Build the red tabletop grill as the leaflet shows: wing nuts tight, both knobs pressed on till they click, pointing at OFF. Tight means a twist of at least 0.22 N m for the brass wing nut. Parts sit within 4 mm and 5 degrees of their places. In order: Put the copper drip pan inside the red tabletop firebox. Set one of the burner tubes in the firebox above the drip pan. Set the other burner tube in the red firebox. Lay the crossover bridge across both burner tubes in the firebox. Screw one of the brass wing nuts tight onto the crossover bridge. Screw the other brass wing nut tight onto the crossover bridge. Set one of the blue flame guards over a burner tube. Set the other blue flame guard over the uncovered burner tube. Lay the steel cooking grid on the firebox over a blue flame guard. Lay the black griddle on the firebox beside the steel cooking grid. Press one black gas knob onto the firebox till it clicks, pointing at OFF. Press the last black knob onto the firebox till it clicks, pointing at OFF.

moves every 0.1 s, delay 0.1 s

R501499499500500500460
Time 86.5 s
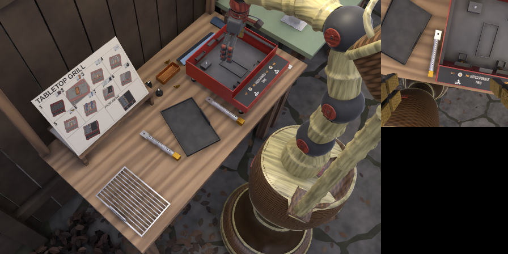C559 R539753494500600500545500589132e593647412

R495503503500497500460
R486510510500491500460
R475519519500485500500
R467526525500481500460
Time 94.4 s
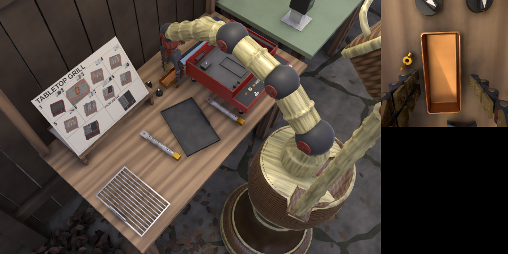C559 R473841533500600500423500564080e534714470

R501498499500500500460
hold
hold
R500498498501500500460
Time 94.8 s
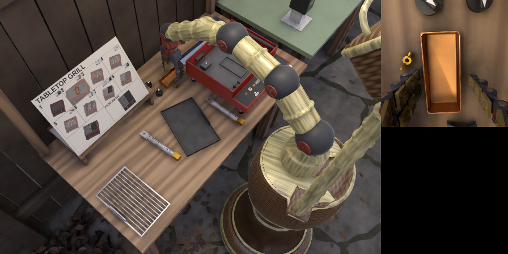C559 R473841533500600500423500564070e534714470

R500498498501500500460
R500498498500500500460
R501498499500500500460
R501498499500500500490
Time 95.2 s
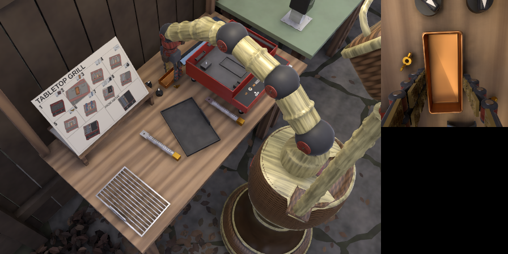C559 R473841533500600500423500564056e534714470

R501498499500500500490
R501498499500500500490
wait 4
R500483498
R500467498
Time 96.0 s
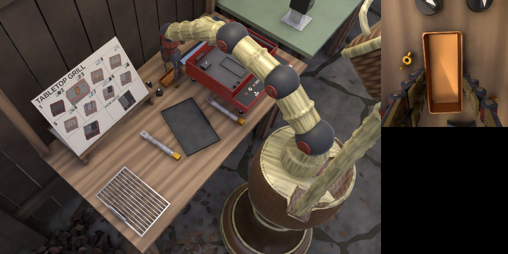C559 R473841533500600500423500564055e534714470

R500451499
R502449498
R501447499
R501448499
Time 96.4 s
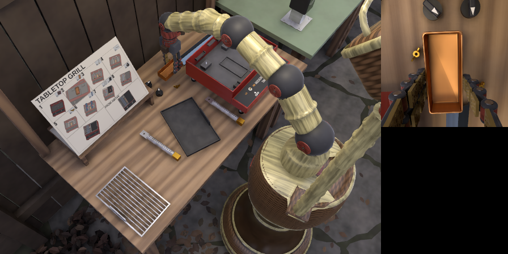C559 R473823533500600500423500564055e537704467

R503448499
R509450499500502500500
R523456499500511500500
R536464500500522500500
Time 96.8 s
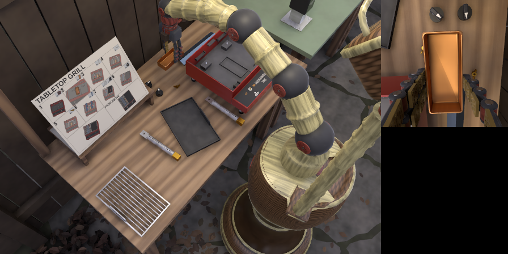C559 R475803533500600501425499566055e541694463

R548476500499529500500
R553485501499532500500
R556492501499532500500
R556494501500532499500
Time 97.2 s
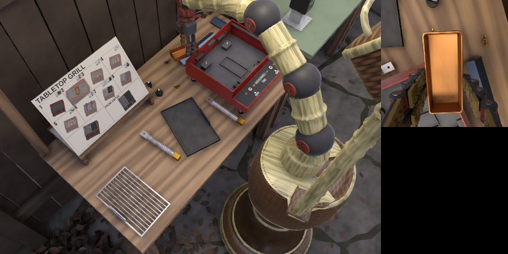C559 R497795534499600500462499593055e556679459

R556496501500532499500
R556497501500532499500
R557498500499531499500
R557498500499531499500
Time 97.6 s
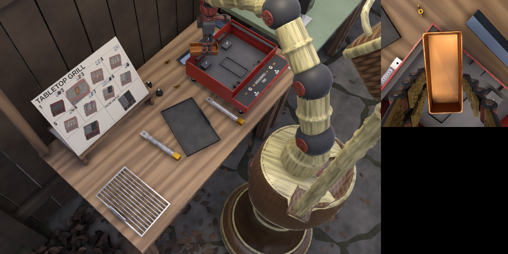C559 R517794535499600500501500600055e565674457

R557497501500532500500
R556498501500532499500
R554500501500531499500
R550505500500529499500
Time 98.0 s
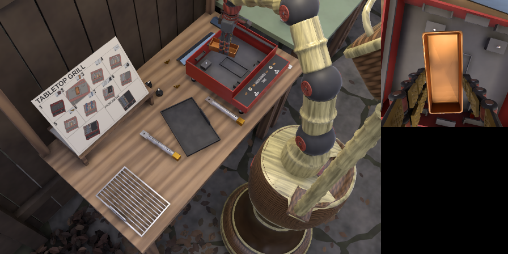C559 R543794536499600500549500587055e579668455

R535515500500520499500
R519524499500509499500
R506531499500502499500
R501529498
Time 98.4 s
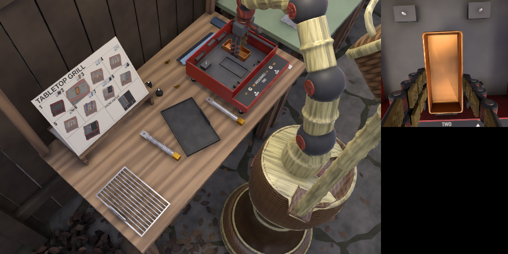C559 R553804536500600500565500576055e581671458

R500517499
hold
R501497498
hold
